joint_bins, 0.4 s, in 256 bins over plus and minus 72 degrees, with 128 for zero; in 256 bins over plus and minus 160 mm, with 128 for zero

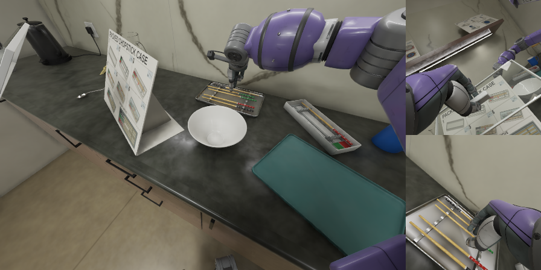R joints 133 40 -110 81 60 -71 82, 675 -276 257, 5 -5 -100, 83 -55 7, 13, tips 15 33 125, 23 61 126, 7 61 125, -10 40 66. L joints 91 48 -5 77 114 -91 -42, 538 281 482, 24 -61 -76, -27 71 -65, 7, tips 15 -33 124, 22 -55 125, 5 -55 125, -13 -54 121. Torso joints 372. Base. Head -14 49. Camera 179 -19 558, 64 -16 -75, -25 -97 0

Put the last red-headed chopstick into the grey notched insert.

123 120 123 125 123 125 148 34 128 128 128 128 128 128 128 128 128 128 128 128 128 128 128 128 128 128 128 0 128 128 128 128 128 128 128 128 128 128 128 128 127 128 128 128 128 128
